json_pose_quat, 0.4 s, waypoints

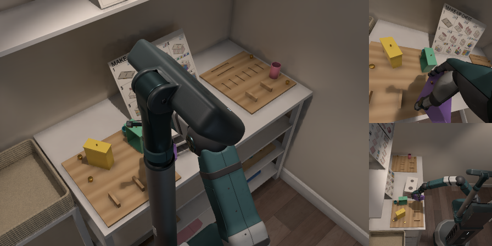R 172 602 971, -29 -11 -95, 54 80 -26, 83, tips 16 -2 125, 22 88 129, 2 105 125. Base. Camera -266 -137 1980, 44 53 -73, 77 -64 0
{"arm": {"position": [0.172, 0.602, 0.971], "rotation": [0.125, -0.303, -0.940, 0.097], "gripper": 0.083, "thumb": [0.016, -0.002, 0.125], "index": [0.022, 0.088, 0.129], "middle": [0.002, 0.105, 0.125]}, "base": [0.000, 0.000, 0.000]}

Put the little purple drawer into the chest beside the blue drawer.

{"arm": {"position": [0.185, 0.602, 0.977], "rotation": [0.195, -0.515, -0.811, 0.199], "gripper": 0.062, "thumb": [0.015, 0.026, 0.125], "index": [0.021, 0.091, 0.128], "middle": [0.005, 0.089, 0.125]}}
